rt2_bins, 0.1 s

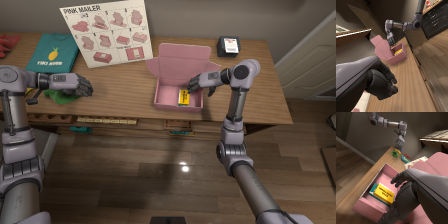R 536 -157 972, 4 14 -99, 15 98 15, 90, tips 15 -6 124, 25 99 126, 5 99 126, -15 99 122, -38 96 106. L 511 378 999, 7 -25 -97, -26 93 -26, 5, tips 15 -37 124, 21 -57 126, 5 -57 126, -12 -58 122, -30 -58 110. Base. Head 0 69. Camera 216 0 1526, 36 0 -93, 0 -100 0

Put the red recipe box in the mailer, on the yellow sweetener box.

0 125 113 128 123 130 121 17 128 128 128 128 128 128 128 128 128 128 128 128 128 128 128 128 128 128 128 128 128 241 128 128 128 128 128 128 128 128 128 128 128 128 128 128 128 128 128 128 128 128
